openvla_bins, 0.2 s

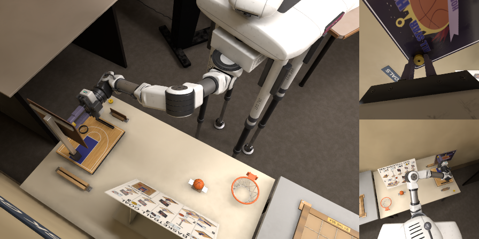R -384 13 972, -49 74 -46, 21 62 76, 24. Base. Camera 1220, 2 -51 -86

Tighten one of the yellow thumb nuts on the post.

128 128 128 83 195 86 1 128 128 128
